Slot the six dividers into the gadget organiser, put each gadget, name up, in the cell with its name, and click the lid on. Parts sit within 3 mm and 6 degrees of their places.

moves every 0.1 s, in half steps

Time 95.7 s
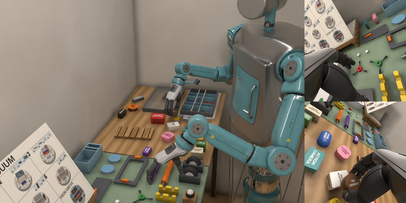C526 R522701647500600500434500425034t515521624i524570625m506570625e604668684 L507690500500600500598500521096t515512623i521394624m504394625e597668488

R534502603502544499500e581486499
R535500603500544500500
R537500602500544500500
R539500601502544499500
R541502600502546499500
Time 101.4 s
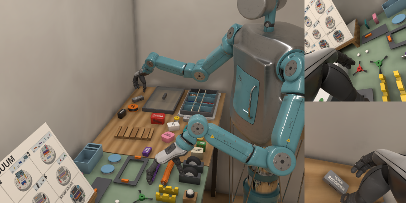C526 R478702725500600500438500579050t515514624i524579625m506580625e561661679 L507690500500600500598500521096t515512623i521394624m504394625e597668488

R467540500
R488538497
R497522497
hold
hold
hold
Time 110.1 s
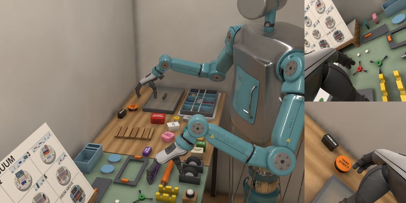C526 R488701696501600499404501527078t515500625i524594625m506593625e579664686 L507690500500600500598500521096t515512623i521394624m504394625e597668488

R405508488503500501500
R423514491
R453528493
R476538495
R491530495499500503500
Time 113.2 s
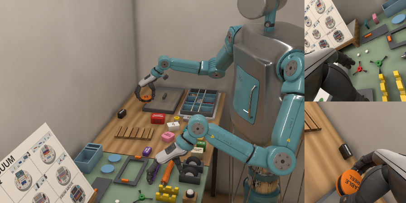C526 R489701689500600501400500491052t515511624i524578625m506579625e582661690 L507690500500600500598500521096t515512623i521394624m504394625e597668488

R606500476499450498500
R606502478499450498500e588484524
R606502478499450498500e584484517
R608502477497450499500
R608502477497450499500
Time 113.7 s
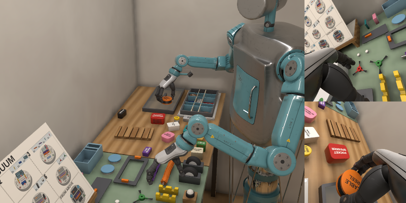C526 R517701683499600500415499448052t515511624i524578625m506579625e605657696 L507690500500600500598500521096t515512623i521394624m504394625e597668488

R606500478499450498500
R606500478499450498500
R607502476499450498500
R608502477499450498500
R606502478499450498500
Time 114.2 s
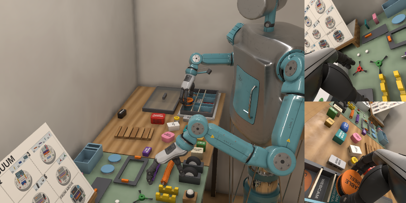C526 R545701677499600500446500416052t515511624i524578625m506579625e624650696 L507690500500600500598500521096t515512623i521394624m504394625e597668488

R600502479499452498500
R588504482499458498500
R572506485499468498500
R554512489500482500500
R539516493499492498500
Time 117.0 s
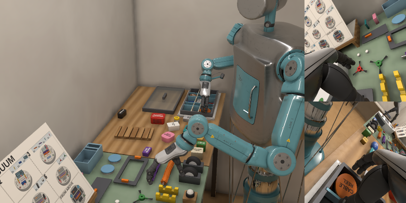C526 R566709671498600501473500404069t515505625i524589625m506589625e638645691 L507690500500600500598500521096t515512623i521394624m504394625e597668488

R498488495500496500500m500499500
R492464486500490500500i500498500m500497500
R479456468500476500500
R465468448500460500500
R456482432499450498500
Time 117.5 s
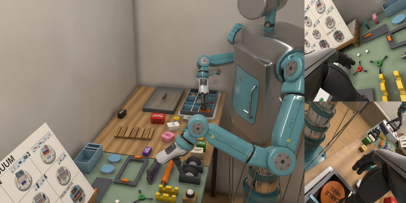C526 R561702665497600501489500401069t515505624i524589625m506589625e631645697 L507690500500600500598500521096t515512623i521394624m504394625e597668488

R453492425499446498500
R457498420499444498500e374520528
R464500420500444500500e373524511
R469500417498446501500e377528494
R476500414497446499500e383536474
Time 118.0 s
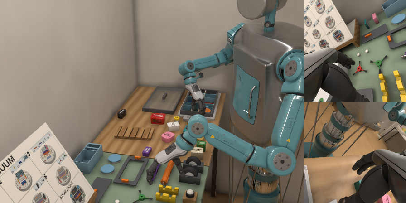C526 R551702644498600500539501408069t515505624i524589625m506589625e598650703 L507690500500600500598500521096t515512623i521394624m504394625e597668488

R484498411499444498500e394548449
R492498409500444500500e405554431
R498500409500444500500e415554420
R504500408499444498500e415540420
R509504413499446498500e414518427
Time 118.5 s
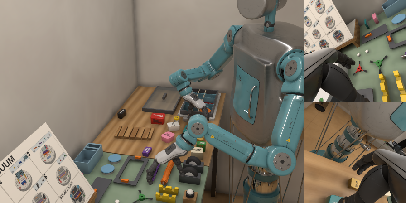C526 R549702620500600500579500439069t515505624i524589625m506589625e572662685 L507690500500600500598500521096t515512623i521394624m504394625e597668488

R510510421500450500500e420504435
R509522441500464500500e441498452
R507536466500482500500e471500474
R502534486
R502518495
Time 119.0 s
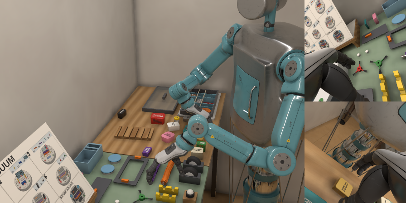C526 R551708607500600501593501463069t515505624i524589625m506589625e559663674 L507690500500600500598500521096t515512623i521394624m504394625e597668488

hold
hold
hold
R498512501t500505500i500494500m500494500
R498522501t500511500i500488500m500489500
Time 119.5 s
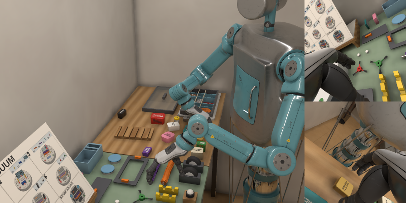C526 R551709607500600500593501462066t515506624i524587625m506587625e560664674 L507690500500600500598500521096t515512623i521394624m504394625e597668488

R500528500499498498500t500511500i500488500m500488500
R500526500t500510500i500495500m500495500
R500524500t500503500i500496500m500496500
R500520500t500503500i500498500
R500512500i500498500m500497500
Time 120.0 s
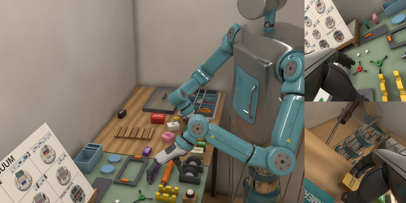C526 R551716607500600500593500463043t515517625i524575625m506576625e561665673 L507690500500600500598500521096t515512623i521394624m504394625e597668488

Rt501510498i500495499m500494498
Rt500501500i500499500m500499500
Ri500501500m500501500
Rt500499501i500499501m500499501
Rt500504500i500496500m500495500
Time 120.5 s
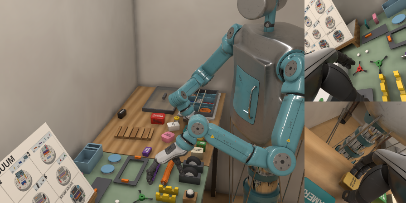C526 R551716607500600500593500463038t515520624i524574625m506573625e561665673 L507690500500600500598500521096t515512623i521394624m504394625e597668488

Rt500505500
Rt500505500i500495500m500495500
Rt500505500i500496500m500495500
Rt500504500i500496500m500495500
Rt500499500m500501500
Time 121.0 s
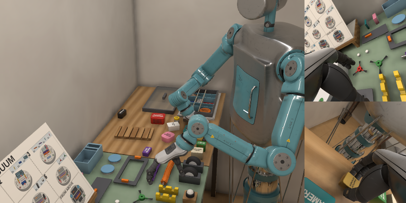C526 R551716607500600500593500463026t515526625i524568625m506567626e561665673 L507690500500600500598500521096t515512623i521394624m504394625e597668488

Rt500504499m500498499
Rt500509498i500497499m500497498
Rt501512497i499496499m500495498
hold
Ri499495499m500494499
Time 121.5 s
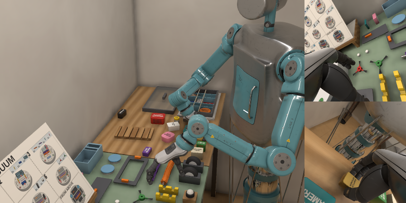C526 R551716607500600500593500463024t515527624i524567625m507567625e561665673 L507690500500600500598500521096t515512623i521394624m504394625e597668488

hold
hold
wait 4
R500498500
R500484500
R500468500
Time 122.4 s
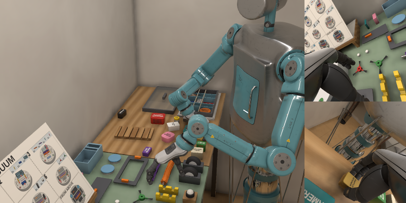C526 R551715607500600500593500463024t516527624i523567625m507566626e561665673 L507690500500600500598500521096t515512623i521394624m504394625e597668488

R501454502500502500500
R500446511500506500500
R498448538500524500500
R494458569500540500500
R495476590500548500500
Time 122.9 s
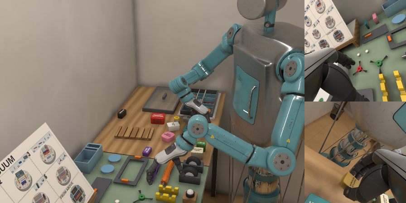C526 R551704612500600500588500452024t516527624i523567625m507566626e563659684 L507690500500600500598500521096t515512623i521394624m504394625e597668488

R494490599500552500500
R493498602500552500500
R493500602500552500500
R494502597500550500500
R496500592500546500500
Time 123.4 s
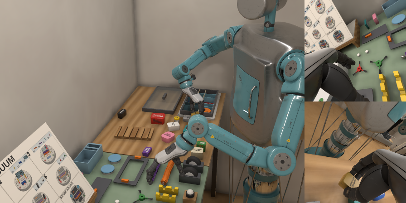C526 R549702641500600500553500415024t516527624i523567625m507566626e579634709 L507690500500600500598500521096t515512623i521394624m504394625e597668488

R496498583497542499500
R495500577497540499500e448324506 Le501500502
R492502580502540499500e457362489
R488500595503548501500
R493500602503552501500
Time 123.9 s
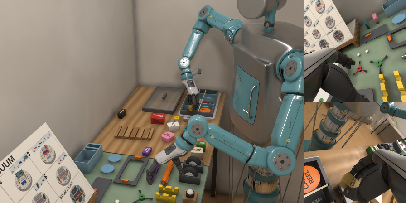C526 R548701663501600499516499401024t516527624i523567625m507566626e573596712 L507690500500600500598500521096t515512623i521394624m504394625e597668488

R492500604503552501500e543468507
R494502599500550500500e551490512
R498502582500542500500e554502513
R500504568500532500500e547512512
R500514548500518500500e530520508
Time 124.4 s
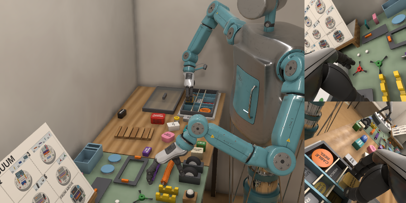C526 R546702687499600500476500403024t516527624i523567625m507566626e585593715 L507690500500600500598500521096t515512623i521394624m504394625e597668488

R500518533e509524505
R498512516
R500504504
hold
hold
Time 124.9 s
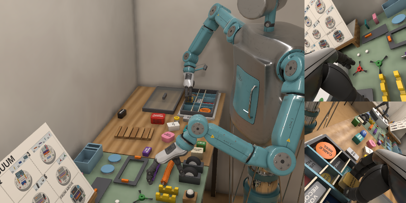C526 R546704691500600500473500404024t516527624i523567625m507566626e586596716 L507690500500600500598500521096t515512623i521394624m504394625e597668488

R498508501500498496500
R498516501499494494500
R497518499499494494500
R499518498
R499516498500500500500
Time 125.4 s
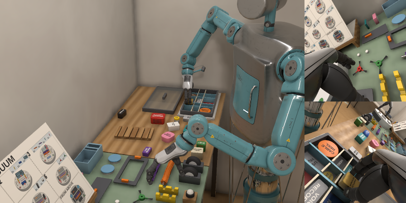C526 R546708691503600500476500403024t516527624i523567625m507566626e584600716 L507690500500600500598500521096t515512623i521394624m504394625e597668488

R499512498
hold
R500502500
hold
hold
Rt500505499i500498499m499497499
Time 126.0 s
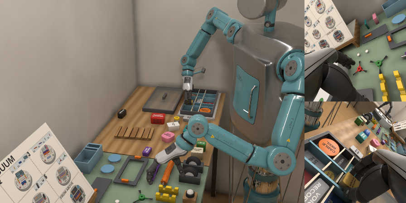C526 R546709691503600499476500403024t516527624i523566625m507566625e583601716 L507690500500600500598500521096t515512623i521394624m504394625e597668488

Rt500501500i500501500m500500501
Rt500499500m500501500
Rt500499500i500502500m500502500
Rt500498500i500502500m500503500
Rt500498500i500503500m500504500
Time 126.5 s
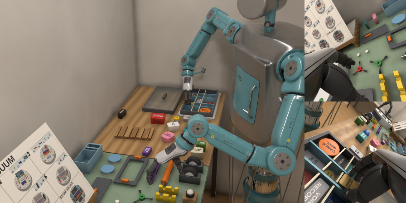C526 R546709691503600499476500403028t516524625i524569625m507567625e583601716 L507690500500600500598500521096t515512623i521394624m504394625e597668488

Rt500492500i500508500m500512500
Rt500487500i500513500m500519500
Rt500486500i500514500m500519500
Rm500509500
Rm500501500
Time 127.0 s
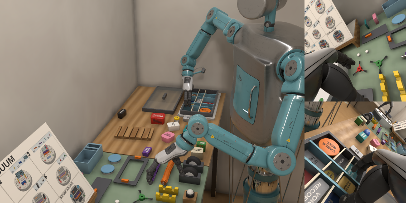C526 R546710691503600500476500403061t515510625i524584625m507588625e583601716 L507690500500600500598500521096t515512623i521394624m504394625e597668488

hold
R499486494500496500500
R498464486500490500500
R497454464500476500500
R494466439500460500500
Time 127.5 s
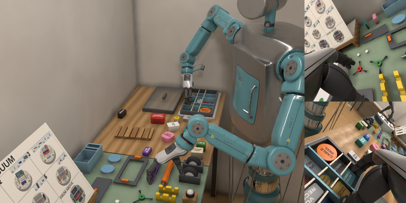C526 R545705689503600500481500402062t516508625i524585625m507586625e584598715 L507690500500600500598500521096t515512623i521394624m504394625e597668488

R493482422498450501500
R493494416498446501500
R492500414500444500500
R492500414500444500500
R490500415499446503500
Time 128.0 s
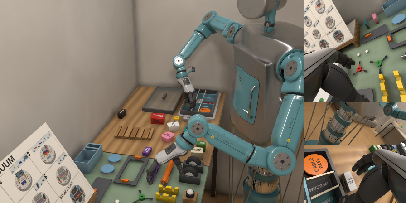C526 R543701666502600501533500406062t516508625i524585625m507586625e577608714 L507690500500600500598500521096t515512623i521394624m504394625e597668488

R490500415499446503500
R492500414498446501500
R492500414500444500500
R490500415500444500500
R490500415500446500500
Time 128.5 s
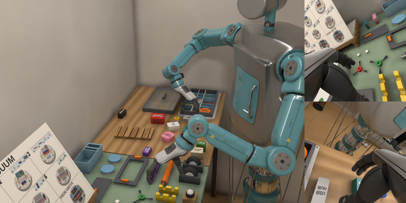C526 R541701643501600501575500434062t516508625i524585625m507586625e563628705 L507690500500600500598500521096t515512623i521394624m504394625e597668488

R493502417498448501500
R493504422498450501500
R493514437500462500500
R497528460500480500500
R500528480
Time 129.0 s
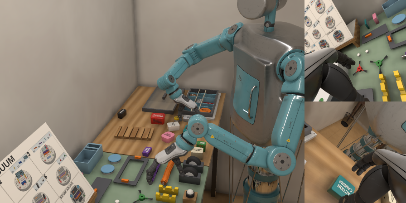C526 R539704625500600500594500465062t516508625i524585625m507586625e550642688 L507690500500600500598500521096t515512623i521394624m504394625e597668488

R501516493
hold
hold
hold
hold
Re512520497
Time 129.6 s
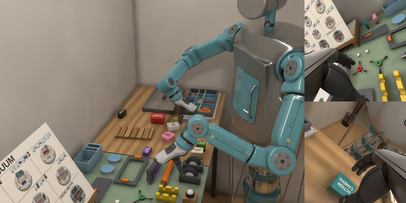C526 R539706624500600500594500466062t516508625i524585625m507586625e550643687 L507690500500600500598500521096t515512623i521394624m504394625e597668488

Re524536494
Re528544489
Re528542485
R500500500e529544482
Re529544478
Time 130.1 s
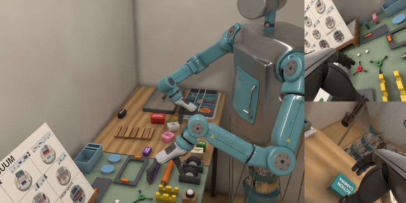C526 R539706624500600500594499465062t516508625i524585625m507586625e557653684 L507690500500600500598500521096t515512623i521394624m504394625e597668488

Re530544475
Re522530481
hold
hold
hold
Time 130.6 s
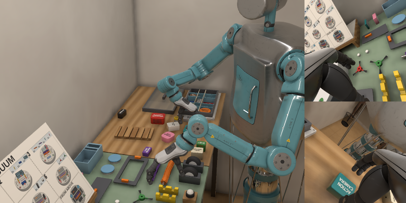C526 R539706624500600500594500465062t516508625i524585625m507586625e561660681 L507690500500600500598500521096t515512623i521394624m504394625e597668488

R500512500t500505500i500495500m500495500e497494503
R500526500e494490507
R500532500i500495500m500495500
R500530500t499504500i500495500m500495500
R500526500t499504500i500495500m500495500
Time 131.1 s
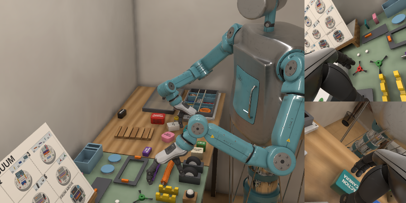C526 R539712624500600500594500465051t515513625i524579625m507580625e561659681 L507690500500600500598500521096t515512623i521394624m504394625e597668488

R500522500501502502500t500504500i500495500m500495500
R500514500t500504500i500495500m500495500
Rt500504500i500495500m500495500
Rt500504500i500495500m500495500
Rt500501500i500499500m500499500
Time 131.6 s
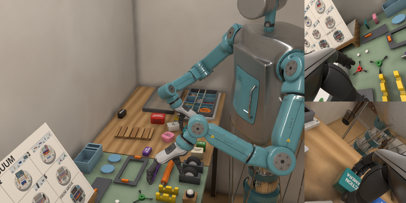C526 R539715624500600500594500465041t515517625i524573626m507573626e561660681 L507690500500600500598500521096t515512623i521394624m504394625e597668488

Rt500505499i500498499m500499499
R500498500t501510498i500497499m500497498
R500484500t501511498i500496499m500496498
R500466500i499495499m500495499
R499452503t501510498i499494499m500494499e485478516
R500446511500498500500e483466525
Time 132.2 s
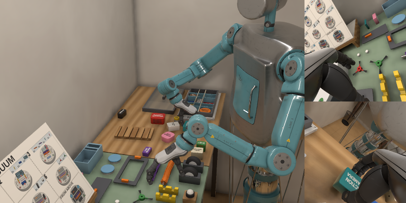C526 R539708625499600500594501465038t515519624i524572625m507573625e560658682 L507690500500600500598500521096t515512623i521394624m504394625e597668488

R503448540e496458544
R504458573499496498500
R505474594499496498500
R505488603500496500500
R507498607500496500500
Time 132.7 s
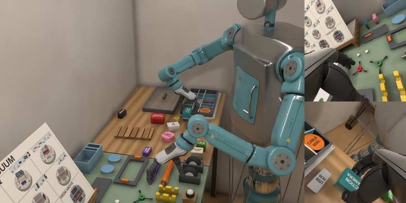C526 R540700646499600500595501468038t515519624i524572625m507572625e564645697 L507690500500600500598500521096t515512623i521394624m504394625e597668488

R507500607500494500500
R507500607502494499500
R506500600502496499500
R505500588502496499500
R504502573
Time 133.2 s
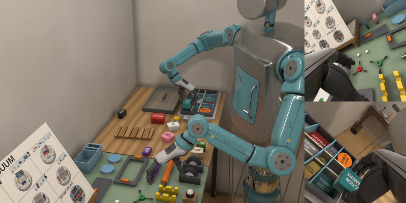C526 R542700672500600500596500472038t516519624i524572625m507572625e572629709 L507690500500600500598500521096t515512623i521394624m504394625e597668488

R502510554500498500500
R502516539
R503514521
hold
R500500500
hold
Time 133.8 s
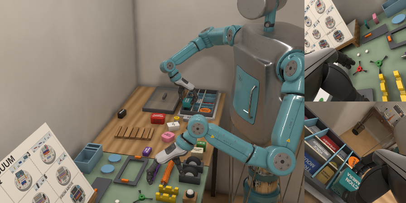C526 R542703679500600500596500473038t516519624i524572625m507572625e573625711 L507690500500600500598500521096t515512623i521394624m504394625e597668488

R499500498
R501508497502500499500
R503518497504500498500
R503522497
R501522497502502499500
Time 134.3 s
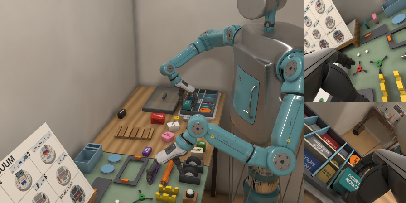C526 R543707678501600502596500472038t516519624i524572625m507572625e573628710 L507690500500600500598500521096t515512623i521394624m504394625e597668488

R500520500
R500514500500500500500
R502508499
hold
R500500500
hold
Rt500508499i500496499m499496499
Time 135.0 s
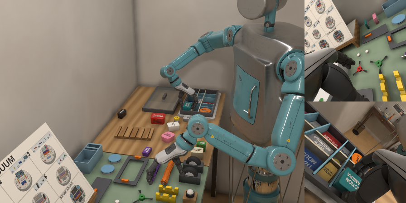C526 R543709678501600502596500472038t516519624i524572625m507572625e573631709 L507690500500600500598500521096t515512623i521394624m504394625e597668488

Rt500503500i500499500m500499500
Rt500499500i500501500m500501500
Rt500499500i500501500
Rt500498500i500502500m500502500
Rt500498500i500503500m500503500
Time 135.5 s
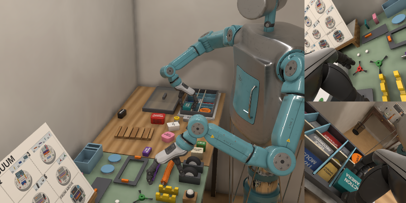C526 R543709678501600502596500472042t515517624i524574625m507574625e573631709 L507690500500600500598500521096t515512623i521394624m504394625e597668488

Rt500495500i500506500m500507500
Rm500505500
Rt500498500
Rm500501500
R499496498
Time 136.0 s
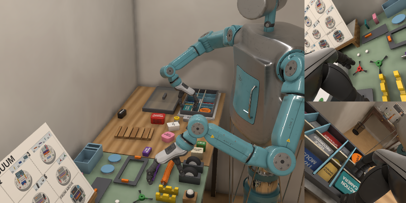C526 R543709678501600502596500472052t515513624i524580625m507580625e573631709 L507690500500600500598500521096t515512623i521394624m504394625e597668488

R495476494500506500500
R488456483500512500500
R474460461500524500500
R462474440498536501500
R454488427498546501500
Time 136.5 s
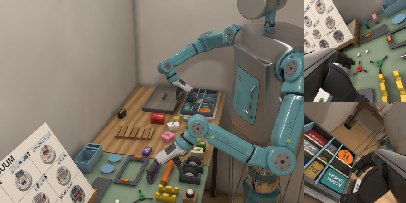C526 R538702670501600501590500456052t515513624i524580625m507580625e571631708 L507690500500600500598500521096t515512623i521394624m504394625e597668488

R450498424498548501500
R454504428498544501500
R462508440499536503500
R473518460499522503500
R485526476
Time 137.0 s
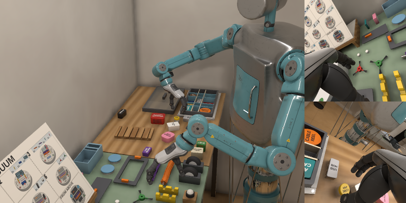C526 R527703654500600500570500428052t515513624i524580625m507580625e567640701 L507690500500600500598500521096t515512623i521394624m504394625e597668488

R493520490
hold
R500502500
hold
hold
Re506514495
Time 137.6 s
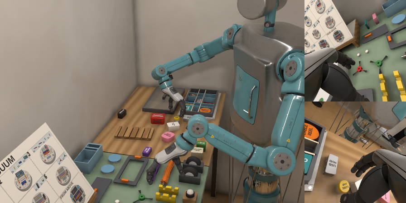C526 R526706653500600500570500428052t515513624i524580625m507580625e566642700 L507690500500600500598500521096t515512623i521394624m504394625e597668488

Re513532485
Re519544478
Re518546472
Re516548468
Re515548465
